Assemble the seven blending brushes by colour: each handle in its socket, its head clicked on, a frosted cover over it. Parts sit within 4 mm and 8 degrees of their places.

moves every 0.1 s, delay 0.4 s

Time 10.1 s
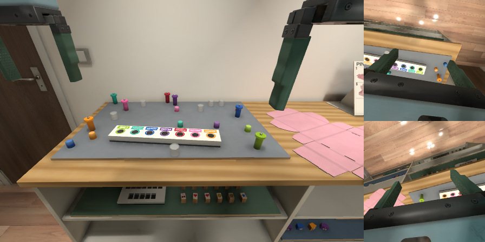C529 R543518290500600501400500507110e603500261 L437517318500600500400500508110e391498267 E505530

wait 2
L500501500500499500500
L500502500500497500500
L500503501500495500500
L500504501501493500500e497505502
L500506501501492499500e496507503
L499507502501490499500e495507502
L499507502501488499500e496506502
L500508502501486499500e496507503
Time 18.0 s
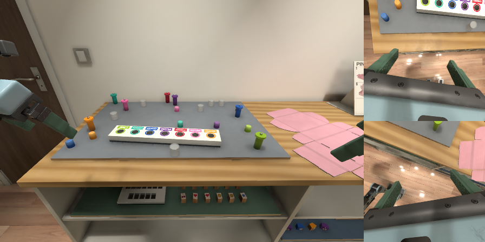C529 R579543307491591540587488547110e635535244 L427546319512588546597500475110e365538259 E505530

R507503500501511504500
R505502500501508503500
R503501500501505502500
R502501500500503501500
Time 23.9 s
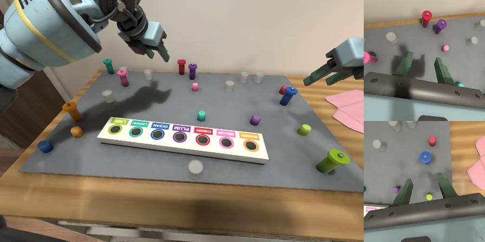C545 R592557345495587548600500510055e624539256 L485554377529579554589499453048e412538305 E510546

R500515511501499500500 L533516533504502498500
R499510505 L528517528504502498500
R500505501 L517515518503502498500
L508512509502501499500
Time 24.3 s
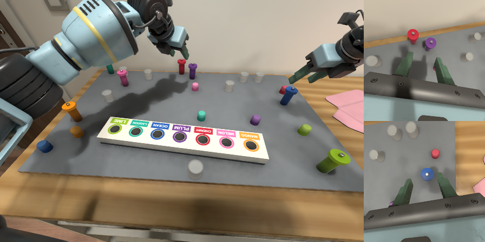C545 R592564357493587549599500513055e619541261 L501559393534575557586499449048e434539308 E510546

L501506504
L500502501501500500500
hold
L500500500
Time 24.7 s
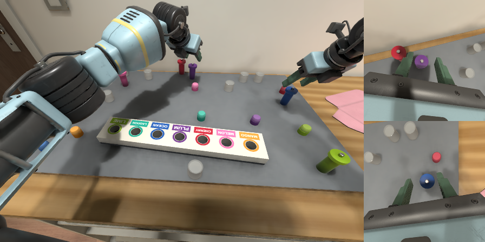C545 R592568359493587550599500514055e618542262 L511566403537571559585500447048e448540307 E510546

R500501500 L500501500
R501506500 L500506501
R503512500 L499513501
R503516501 L500517501
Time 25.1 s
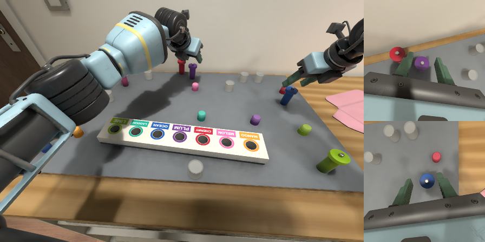C545 R592568359493586550599500514055e619542262 L511567404537571560585500447048e448540307 E510546

R501516501 L500517501
R500512500 L500513500
R500508500 L500509500
L500504500
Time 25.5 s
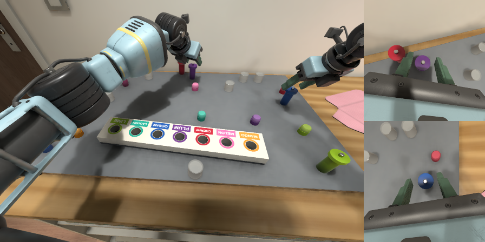C545 R593572359493586550599500514055e619544261 L511572404537571560585500447048e448543307 E510546

hold
R500500500
R500500500500500500460 L500500500500500500460
R500500500500500500460 L500500500500500500460
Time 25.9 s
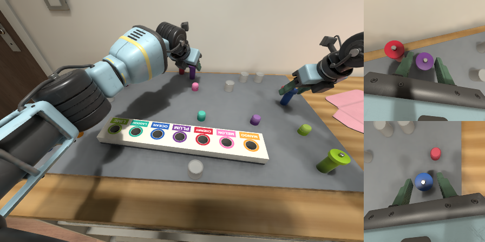C545 R593576359493586550599500514055e619546261 L511576404537571560585500447048e448545307 E510546

R500500500500500500460 L500500500500500500460
R500500500500500500464 L500500500500500500464
L500498499
L499492497500502500500
L497485493500504500500
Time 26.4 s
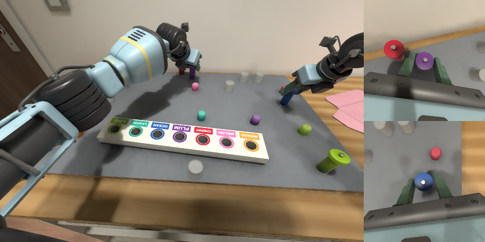C545 R593576359493586550599500514037e619546261 L511576404537571560585500447036e448545307 E510546

L494481483500507500500
L490480472500509500500
L487482463500510500500
L485485457499511499500
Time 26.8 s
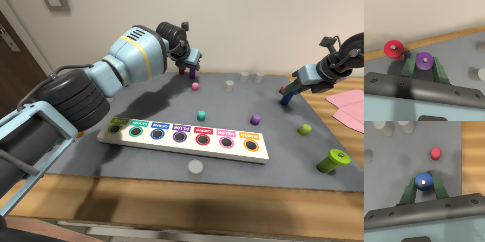C545 R593576359493586550599500514035e619546261 L511574403539571559584500445035e445544308 E510546

L484487453499512499500
L484489452499512500500
L485490452500512500500
L484490452500512500500e462498489
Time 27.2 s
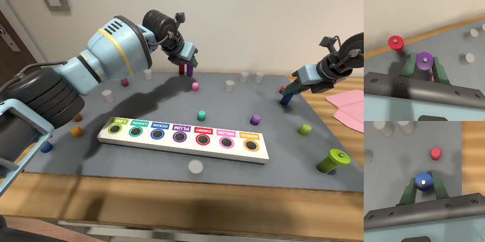C545 R593576359493586550599500514035e619546261 L507567392545570555577501437035e430545308 E510546

L483491452499513500500
L484491451499513500500
L484492451499512500500
L484492451499512500500
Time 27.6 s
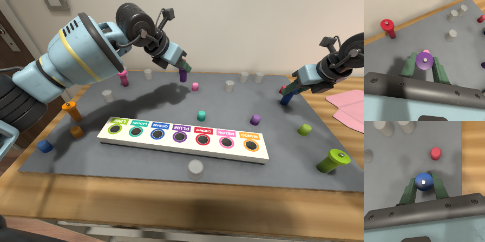C545 R593576359493586550599500514035e619546261 L501562372554570547565500424035e411547305 E510546

L484492451500512500500
L484493451500513500500
L483493451499513500500
L483493451499512500500e475496481
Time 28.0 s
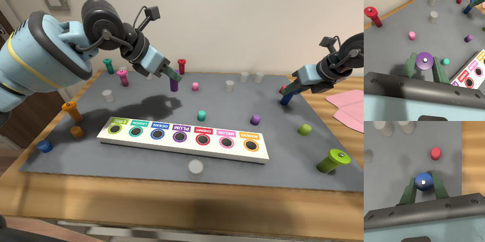C545 R593576359493586550599500514035e619546261 L493558351561570536551500414035e396547299 E510546

L485494453499512501500e477496482
L486496458500511500500e480497482
L489499468500508500500e484499485
L493502479499506500500e490500490
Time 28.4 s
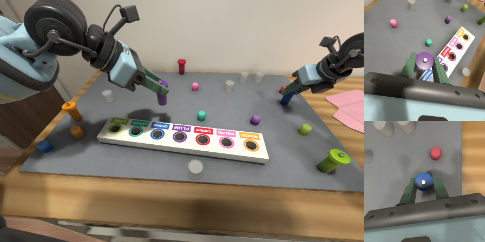C545 R593576359493586550599500514035e619546261 L486554330567570525534500406035e384547291 E510546

R500500500 L497502490
L499501497
hold
L500500500
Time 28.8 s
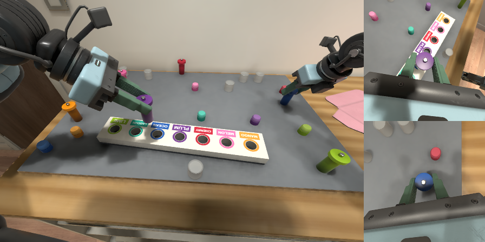C545 R593576359493586550599500514035e619546261 L480553312569570515520501402035e375546284 E510546

hold
L505500501
L513500502
L522500504
L528500505
